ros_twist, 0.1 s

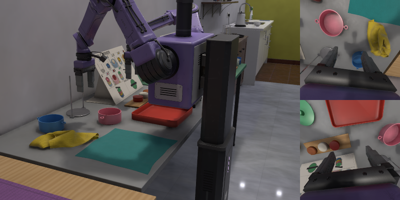R 391 -244 185, 0 0 -100, 0 100 0, 94. L 465 79 188, 0 0 -100, 0 100 0, 73. Base. Camera -354 1262 577, 38 -88 -30, -92 -40 1

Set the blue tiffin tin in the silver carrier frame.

right_twist: {linear: {x: 0.000, y: 0.000, z: 0.000}, angular: {x: 0.00, y: 0.00, z: 0.00}}
right_gripper: {position: 0.094}
left_twist: {linear: {x: 0.151, y: 0.050, z: -0.113}, angular: {x: 0.00, y: 0.00, z: 0.00}}
left_gripper: {position: 0.059}
cmd_vel: {linear: {x: 0.000, y: 0.000}, angular: {z: 0.00}}
